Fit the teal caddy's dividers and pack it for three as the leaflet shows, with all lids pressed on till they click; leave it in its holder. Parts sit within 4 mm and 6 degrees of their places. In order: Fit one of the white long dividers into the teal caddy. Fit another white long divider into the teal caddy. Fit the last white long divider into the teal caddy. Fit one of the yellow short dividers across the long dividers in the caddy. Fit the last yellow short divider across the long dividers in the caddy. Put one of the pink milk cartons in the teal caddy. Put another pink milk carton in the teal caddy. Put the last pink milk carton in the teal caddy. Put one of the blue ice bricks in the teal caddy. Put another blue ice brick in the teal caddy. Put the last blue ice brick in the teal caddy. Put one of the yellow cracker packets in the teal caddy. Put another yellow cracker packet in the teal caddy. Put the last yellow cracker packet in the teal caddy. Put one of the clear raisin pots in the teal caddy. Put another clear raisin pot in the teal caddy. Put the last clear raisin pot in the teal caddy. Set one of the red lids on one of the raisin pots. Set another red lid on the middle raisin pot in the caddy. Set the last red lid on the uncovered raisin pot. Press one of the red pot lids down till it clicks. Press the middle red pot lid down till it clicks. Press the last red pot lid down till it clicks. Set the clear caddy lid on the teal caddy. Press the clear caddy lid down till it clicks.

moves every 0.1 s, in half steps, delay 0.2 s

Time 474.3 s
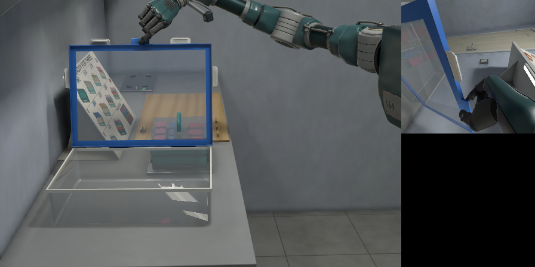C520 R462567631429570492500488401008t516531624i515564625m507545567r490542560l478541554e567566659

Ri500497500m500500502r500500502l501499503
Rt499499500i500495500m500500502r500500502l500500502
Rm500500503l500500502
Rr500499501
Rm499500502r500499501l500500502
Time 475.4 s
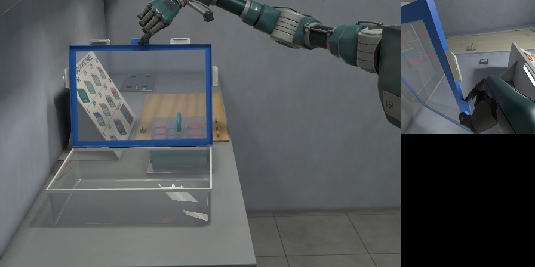C520 R462567631429570492500488401011t515528624i515566626m506543574r490540566l479539560e567566659

R540458510t500484500i500516500
R557458510t500486500i500513500
R576462512i500508500
R592470511
R598474508
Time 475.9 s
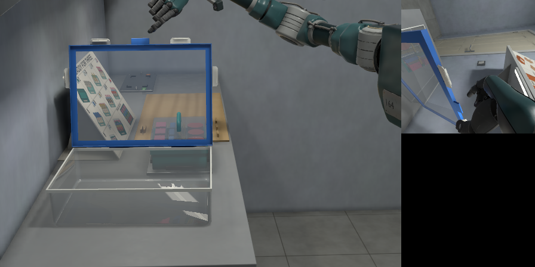C520 R471559633429569492500488401036t515512625i515582626m506543574r490540566l479539560e572564661

R591476508
R571482505
R546488502
R523494499
R508498499
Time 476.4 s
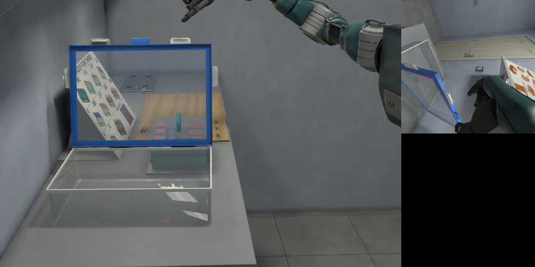C520 R493553636428569492500488401040t515509625i515584626m506543574r490540566l479539560e590564668

hold
hold
hold
hold
hold
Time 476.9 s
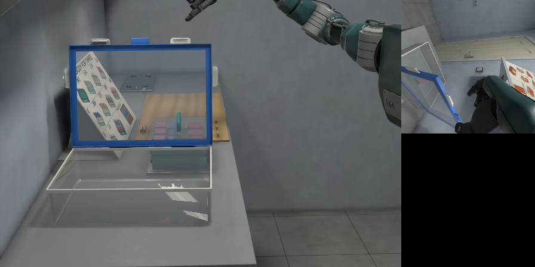C520 R494553636429570492500488401040t515509625i515584626m506543574r490540566l479539560e592564669

hold
hold
hold
hold
hold
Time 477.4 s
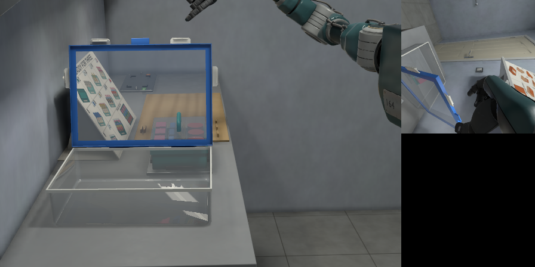C520 R494553636429570492500488401040t515509625i515584626m506543574r490540566l479539560e592564669

done
